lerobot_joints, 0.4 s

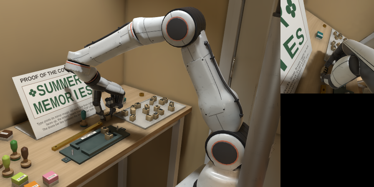R joints -12 23 97 -65 92 95, 607 -29 26, 0 -4 -100, -10 -99 4, 9, tips 22 43 176, 22 86 177, 9 62 97, -14 57 86, -30 57 78. Torso joints 372. Base. Camera -209 731 571, 60 -71 -37, -75 -66 5
{"j1.pos": -12.0, "j2.pos": 23.0, "j3.pos": 96.7, "j4.pos": -65.5, "j5.pos": 92.1, "j6.pos": 94.9, "grip.pos": 7, "thumb_x.pos": 21.5, "thumb_y.pos": 43.3, "thumb_z.pos": 175.9, "index_x.pos": 22.1, "index_y.pos": 85.8, "index_z.pos": 177.5, "middle_x.pos": 9.1, "middle_y.pos": 61.9, "middle_z.pos": 96.6, "ring_x.pos": -13.6, "ring_y.pos": 56.9, "ring_z.pos": 85.8, "little_x.pos": -29.8, "little_y.pos": 57.2, "little_z.pos": 77.7, "t1.pos": 371.9, "forward.pos": 0.0, "left.pos": 0.0, "turn_left.pos": 0.0}

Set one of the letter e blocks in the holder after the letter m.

{"j1.pos": -12.0, "j2.pos": 22.1, "j3.pos": 96.1, "j4.pos": -65.9, "j5.pos": 93.7, "j6.pos": 93.3, "grip.pos": 0, "thumb_x.pos": 22.4, "thumb_y.pos": 52.1, "thumb_z.pos": 173.5, "index_x.pos": 23.1, "index_y.pos": 78.0, "index_z.pos": 175.2, "middle_x.pos": 9.2, "middle_y.pos": 62.2, "middle_z.pos": 90.3, "ring_x.pos": -14.6, "ring_y.pos": 58.5, "ring_z.pos": 80.2, "little_x.pos": -30.3, "little_y.pos": 59.0, "little_z.pos": 72.6, "t1.pos": 371.9, "forward.pos": -0.1, "left.pos": 0.1, "turn_left.pos": 0.0}
